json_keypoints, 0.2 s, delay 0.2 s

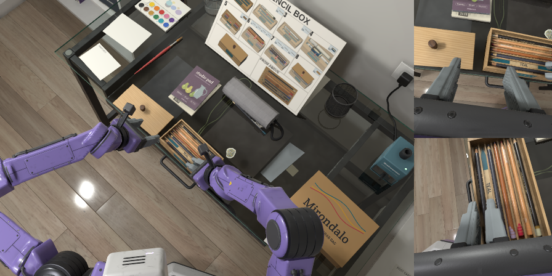R 489 80 812, 32 61 -73, 89 -46 0, 13. L 524 238 879, 57 -30 -76, -46 -89 1, 63. Base. Camera 98 -81 2058, 36 11 -93, 31 -95 1
{"right": {"points": [451.3, 7.2, 899.5, 474.4, 87.5, 811.8, 503.8, 72.1, 811.7]}, "left": {"points": [455.4, 273.8, 970.6, 504.6, 200.7, 879.1, 543.1, 274.6, 878.7]}, "base": [0.0, 0.0, 0.000]}

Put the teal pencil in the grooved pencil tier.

{"right": {"points": [462.9, -12.8, 914.5, 485.9, 68.8, 827.7, 517.8, 51.8, 827.7]}, "left": {"points": [455.4, 273.7, 970.6, 504.6, 200.6, 879.1, 543.1, 274.5, 878.7]}, "base": [0.1, 0.0, 0.000]}
